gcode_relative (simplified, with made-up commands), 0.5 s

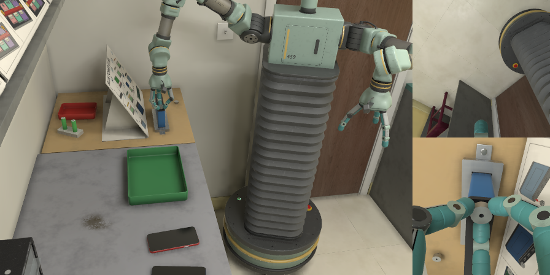R 260 -564 116, -1 0 -100, -10 -100 0, 16, tips 0 -16 146, 15 8 146, -14 8 147. L 534 198 258, 0 0 -100, 0 -100 0, 142, tips 0 82 147, 71 -41 147, -71 -41 147. Base. Camera 1709 -179 929, -83 -11 -54, -15 99 3

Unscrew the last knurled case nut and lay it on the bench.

T1 G91 G1 X-0.4 Y0.7 Z3.7 A0.0 B0.0 C0.0 S1.7
T1 M100 (thumb) 0.0 -1.5 0.3
T1 M100 (index) 1.5 0.6 0.6
T1 M100 (middle) -1.5 0.5 0.5
